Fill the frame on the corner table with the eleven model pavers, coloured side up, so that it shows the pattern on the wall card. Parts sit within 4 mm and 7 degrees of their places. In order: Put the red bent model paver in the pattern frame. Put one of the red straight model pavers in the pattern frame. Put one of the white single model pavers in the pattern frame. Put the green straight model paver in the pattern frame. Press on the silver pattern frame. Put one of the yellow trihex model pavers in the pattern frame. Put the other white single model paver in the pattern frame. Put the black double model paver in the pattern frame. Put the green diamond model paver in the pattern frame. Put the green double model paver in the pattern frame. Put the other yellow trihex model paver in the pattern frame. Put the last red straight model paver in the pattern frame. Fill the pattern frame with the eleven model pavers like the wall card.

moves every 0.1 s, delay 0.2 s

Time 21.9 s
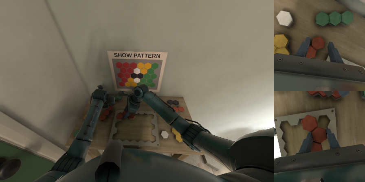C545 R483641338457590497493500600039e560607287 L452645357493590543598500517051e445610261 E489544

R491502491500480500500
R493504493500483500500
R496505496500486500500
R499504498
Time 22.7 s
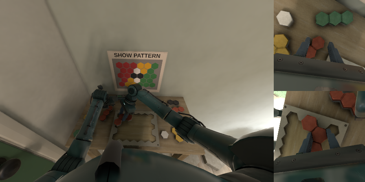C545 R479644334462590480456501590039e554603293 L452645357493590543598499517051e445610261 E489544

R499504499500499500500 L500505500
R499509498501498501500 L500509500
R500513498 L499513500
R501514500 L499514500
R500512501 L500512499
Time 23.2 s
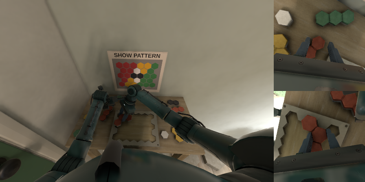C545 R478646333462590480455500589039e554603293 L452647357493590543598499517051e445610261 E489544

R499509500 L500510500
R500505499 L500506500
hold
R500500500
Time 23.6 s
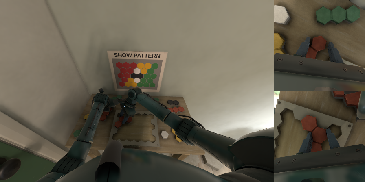C545 R478651333461590481454500589039e554604292 L452652357493590543598499517051e445611260 E489544

R500501500500500500511 L500500500500500500480
hold
hold
hold
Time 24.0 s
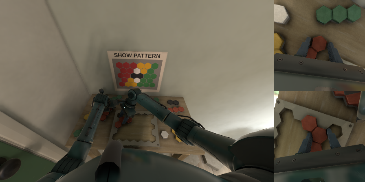C545 R478651333461590481454499589046e554604291 L452653357493590543598500517044e445611260 E489544

R500498500 L500498500500500500490
R500487500 L500488500500500500490
R501477500 L501476500500501500500
R505477499500502500500 L503471499500505500500
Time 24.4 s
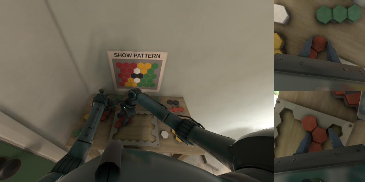C545 R478651333461590481454500589050e554604291 L452653357493590543598499517039e445611260 E489544

R511484496500504499500 L507476497500510500500
R521491493500505499500 L513484495500514500500
R529495489500506499500 L520490493500517500500
R535498487500507499500 L524495491500519500500
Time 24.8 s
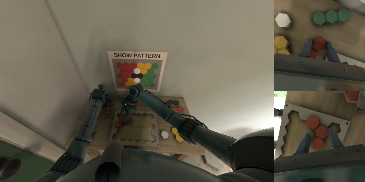C545 R481643332461591482458500591050e557604292 L454642356497590544600499508039e444610261 E489544

R536500487500507499500 L524498491500519500500
R537501487500507499500 L524500491499519500500
R536500487500507499500 L524500490499519500500
R536500487500507499500e531504478 L524499490500519500500
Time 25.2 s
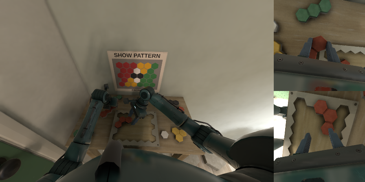C545 R496642327461591487467500594050e570607286 L463641353509590543598499481039e443611259 E489544

R536500487500507499500 L524500490500519500500
R536500487500507499500 L524500491500519500500
R537500487500507499500 L524499491500519500500
R536501487500507499500 L524499491500518501500
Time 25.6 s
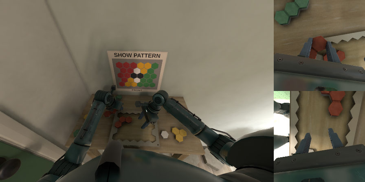C545 R511642321461592491477499597050e583608276 L474641349521590539589499455039e442612258 E489544

R536501487500507499500 L524500491499518501500
R536500487499507499500 L524499491499519500500
R536500487499507499500 L523499491500519500500
R535502487500507498500e526487473 L523501491500519500500
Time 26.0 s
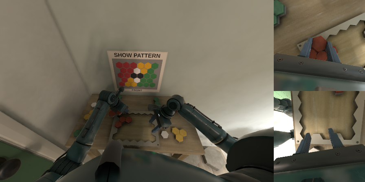C545 R526642316461592495487499599050e597606266 L484641345530590532574499433039e442611260 E489544

R533505488500507498500 L522503491500518500500
R525508491500506499500 L516504494500516500500
R516510495500505499500 L510505497500513500500
R507507497 L505503499500507500500
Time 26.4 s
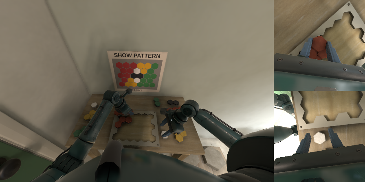C545 R540643311463593499497500600050e608600255 L493642341538590523554499416039e443610262 E489544

R503503499
L500499500500500501500
hold
R500501500 L500500500
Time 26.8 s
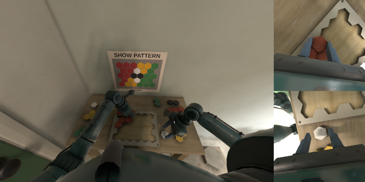C545 R543645309463593500501500600050e611598251 L495643341540590520546499411039e443609263 E489544

R500505500 L500504499501500500500
R500510500500500501500 L501508499
R500513500 L500512499501500500500
R500514500 L500513500
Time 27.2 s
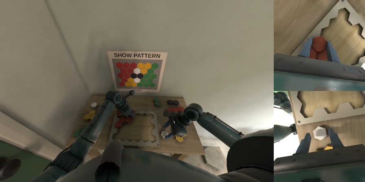C545 R543647310463593500501500600050e611599251 L495644341540590520546500411039e443609263 E489544

R500512500 L500512500
R500510500 L500509500
R500506500 L500505500
hold
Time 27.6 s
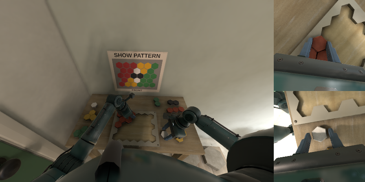C545 R543652310463593500500500600050e610600250 L495650341540589520546500411039e443610262 E489544

R500501500
hold
R500500500500500500481 L500501500500500500511
hold
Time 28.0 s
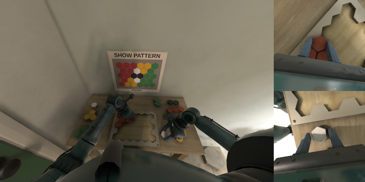C545 R543653310463593500500500600050e610600250 L495650341540589520546500411039e444610262 E489544

hold
R500500500
hold
R500500500500500500491
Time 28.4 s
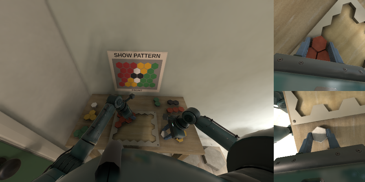C545 R543653310463593500500500600039e610600250 L495651341540589520546500411050e444610262 E489544

R500493500 L500493500
R500481500 L500481500
R497474502500502500500 L497476502501499500500
R493476504500505500500 L492483506500496500500
R484482508500508500500 L482492513500493500500
R474488514500510500500e477518514 L472496521500490500500
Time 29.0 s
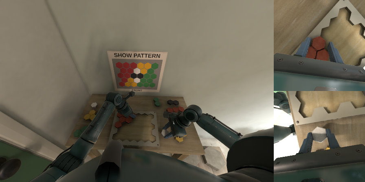C545 R542647310463593501501500600039e611599251 L495645341540589521546500411050e443609263 E489544

R466494518500512500500 L463498527500489500500
R462498519500513500500 L460499530499488500500
R462499519500513500500 L459499531500488500500
R462499520500513500500 L459500530500488500500
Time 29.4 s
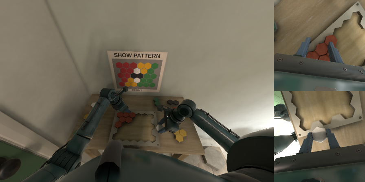C545 R533642315463593506515500599039e603605257 L485642349537589526557500418050e440607266 E489544

R463500520500513500500 L459500530500489500500
R462500520501513500500 L459500530500489500500
R463500519501513500500 L460501530500488500500
R463501519500513500500 L461503529500488500500
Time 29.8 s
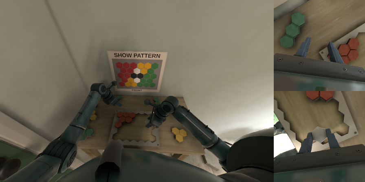C545 R517642323465593512534500594039e587611265 L468642362532590531570499429050e436602272 E489544

R469504516500511500500 L467505524500489500500
R478506511500510500500 L476508517500491501500
R489505506500507500500 L488508509500494501500
R496502502 L496504504
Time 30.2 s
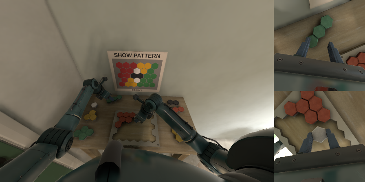C545 R502642331469593519550499587039e572614272 L452643374527590535581499441050e433593280 E489544

hold
hold
hold
hold
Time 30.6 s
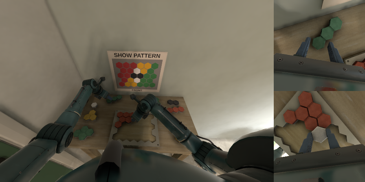C545 R499644333470593521555499583039e568615272 L449646376525590537584499445050e433591282 E489544

hold
R501500499
L501500499
hold
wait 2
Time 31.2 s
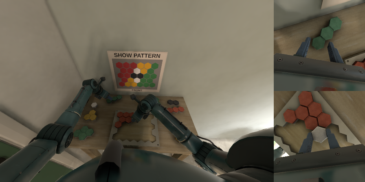C545 R500644332470593521555499583039e569615272 L449646376525590537584499445050e433591281 E489544

R500504500 L499505500500499500500
R500509500501501501500 L500509500
R500513500 L501512500
R501514500 L501513500
R500513500 L500511500
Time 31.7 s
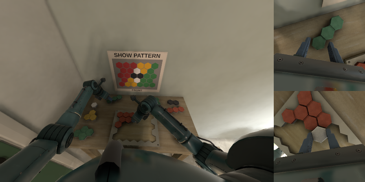C545 R500646332469593521556499583039e569615271 L449648376524590537584499446050e434592281 E489544

R500510500 L500509500
R500505500 L500505500
R500502500 L500503500
hold
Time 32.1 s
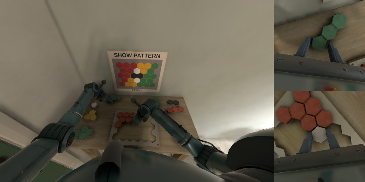C545 R500651332469593522556499583039e569616269 L449652376524590537584499446050e435591282 E489544

hold
hold
R500501500500500500511 L500500500500500500481
hold
hold
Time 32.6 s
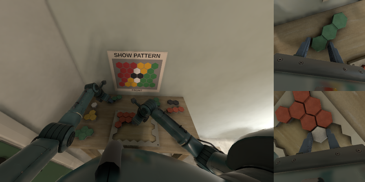C545 R500651333469593522556499583039e569616269 L449653376524590537584499446050e435591282 E489544

L500500500
hold
hold
R500493500 L500493500
R500481500 L500481500
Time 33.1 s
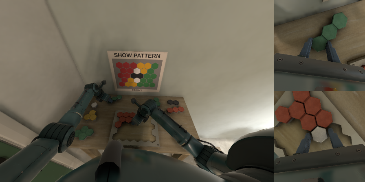C545 R500652332469593522556499583050e569616269 L449653376524590537584499446039e435591282 E489544

R503476499e498499504 L502473498501501499500
R508480497500501500500 L507473492500503499500
R518489493499502500540 L515480481500506499500
R531494490500503500540 L525486469500508500500
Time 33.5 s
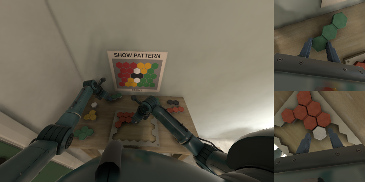C545 R500644332469593522556499583050e569615270 L450646375525590537584499445039e434592281 E489544

R539497486500504500540 L532494459500508500500
R542498485500504500532 L536497455500509500500
R542500485500504500500 L536500454500509499500
R543501485500504499500 L536500454500509499500
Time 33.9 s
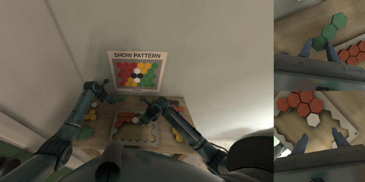C545 R513642327470593523560500580073e578615265 L460640361528590534577500437039e432601272 E489544

R544500485500504499500 L537500454500509499500
R543500485500503500500 L537500455500509499500
R543500485499503500500e531485470 L537501454500509500500
R542500485499504500500 L536500455500509500500
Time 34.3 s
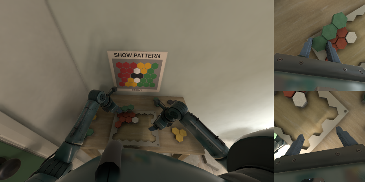C545 R531642321472593525564499577092e592612254 L474640342533590530569499427039e434611259 E489544

R542500485500504500500 L536500454500509499500e511512474
R543501484500504499500 L536500454500509499500
R543502485500504499500 L536500455500509499500
R542503486500504500500 L534502457500509500500
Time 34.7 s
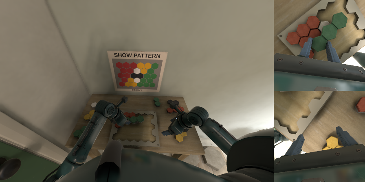C545 R549642315473593526568500573092e605604241 L489640323536590526559499419039e437616248 E489544

R535506488500503500500 L528504463499508500500
R524510491500503500500 L520506474499507499500
R513509495 L511505486500505499500
R505505498
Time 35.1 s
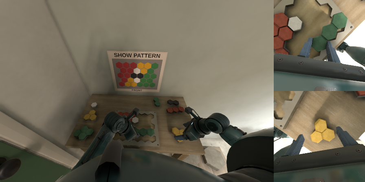C545 R565643309474593527572500570092e613595228 L502641307538590521549500413039e440619239 E489544

L500500499
hold
hold
hold
hold
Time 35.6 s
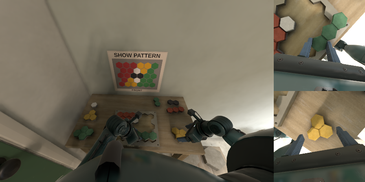C545 R567645308474593527572500569092e614594225 L504643304540590520546499411039e440620237 E489544

R499500500
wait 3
R500504501 L500504500
R499509501500501499500 L500509499
R499512500 L500513499500501499500
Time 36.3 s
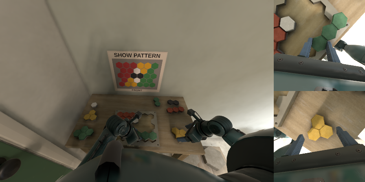C545 R567645308474593527572500569092e613594225 L504643304540590520546499411039e440620237 E489544

R499513500 L500513499
R500512500 L500511500
R500509500 L500509500
R500505500 L500506500
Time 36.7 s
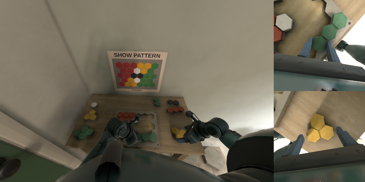C545 R566650308476593527573499568092e612595225 L504647304540589520545499411039e439620236 E489544

hold
R500501500 L500500500
R501500500500500500481 L500501500500500500511
hold
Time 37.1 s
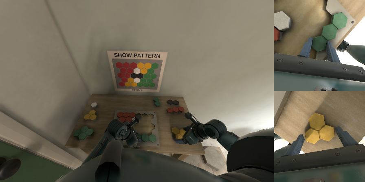C545 R566652308476593527573499568092e611596225 L504650304540589520545499411039e439620235 E489544

R500500500
hold
R500498500500500500490 L500498500
R500488500500500500490e501499500 L500488500
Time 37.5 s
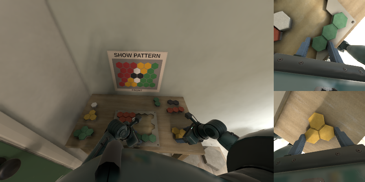C545 R566653308475593527573499568081e612596225 L504650304540589520545499411050e439620235 E489544

R499476501e504496502 L500477501500499500500
R495473502500499500500e505496507 L496479503500495500500
R490478505500498501500e503500512 L491489506500490500500
R481485510500497501500 L482496512500485500500
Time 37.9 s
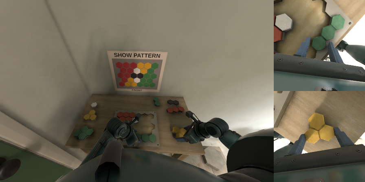C545 R566648308476593527573499568081e612595225 L503646304540589520546499411050e439620236 E489544

R472490514500496500500 L475497519500482500500
R467494517500496500500 L470499523500481500500
R466498518500496500500 L469500523500481500500e501500499
R465499517501496501500 L468500523500481500500e502500500
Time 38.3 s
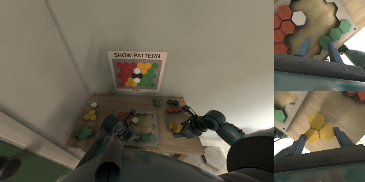C545 R559641312474593526570500571081e612597234 L497642309535590527562499421050e440620236 E489544

R465499517501496501500 L469499523500481500500
R465499517500496501500 L468500523500481501500
R466499518500496500500 L469500523500481501500
R465499518500496500500 L468500524501481500500
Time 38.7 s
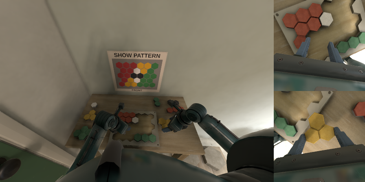C545 R545641319473593525566499575081e605605247 L484642319527590535581499441050e440620236 E489544

R466499517501496500500e470512525 L469499523501481500500
R465499517500496501500 L468499523500480500500
R466499517500496501500 L468499523500480500500
R467500517500496501500 L469500523500481500500
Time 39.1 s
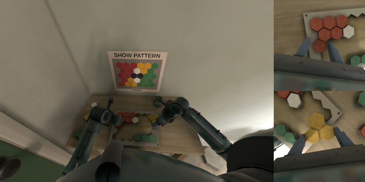C545 R530641327472593523562499579081e593610259 L471643328516590541594499465050e440619239 E489544

R469501516501497500500 L469500523500481501500
R476504512501497500500 L469500523500481501500
R485505507 L469499523500481500500
R493504503500498501500 L468499523500481500500
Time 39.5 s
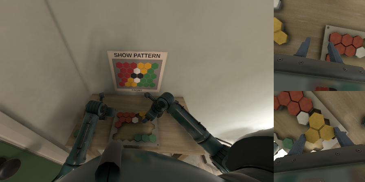C545 R517642334470593521557500582081e582612269 L458643338504590544600499493050e442618245 E489544

L468499523500481500500
L468499523500481500500
L469499523501481501500
L468499523501481501500
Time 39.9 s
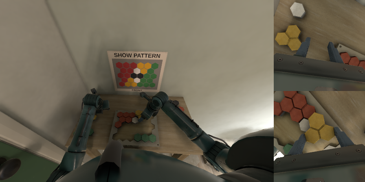C545 R512643336469593521555500584081e578612272 L444643348492590542598499520050e442614254 E489544

L468500523500481500500
L469501522500481500500
L472503520500481500500
L479507516500483500500
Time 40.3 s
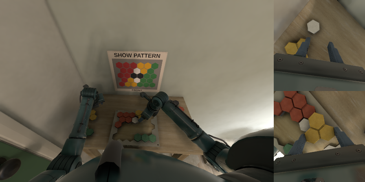C545 R513643336469593521555500583081e579612271 L431643358480590539589499546050e441609264 E489544

L487509510500487500500
L493507504
L497502501501498501500
hold
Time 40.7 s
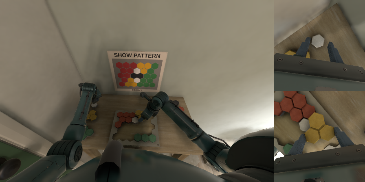C545 R513643336469593521555500583081e579612271 L422646364472590532575500566050e441602272 E489544

L501500500500500500500
hold
hold
R500503500 L500504499
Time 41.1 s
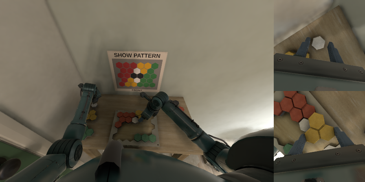C545 R513643336469593521555500583081e579612271 L422646365471590532574500567050e441602273 E489544

R500508500500501500500 L500509499
R500512499 L499513499500499500500
R500513500501500500500 L499514500
R500512500 L500512500
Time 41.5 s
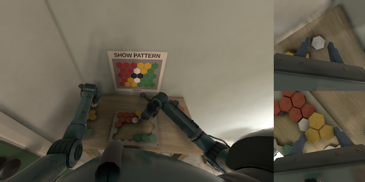C545 R513645336470593521555500583081e579613271 L422648365471590532574500567050e441602273 E489544

R500509500 L500509500
R500505499 L500505500
L500503500
hold
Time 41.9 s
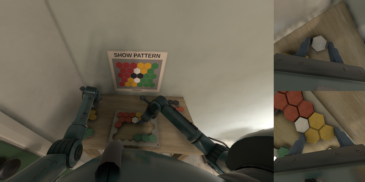C545 R513650336470593521555499583081e579613269 L422653365471590532573500568050e441602273 E489544

R500500500
R500501500500500500511 L500499500500500500481
hold
L500500500
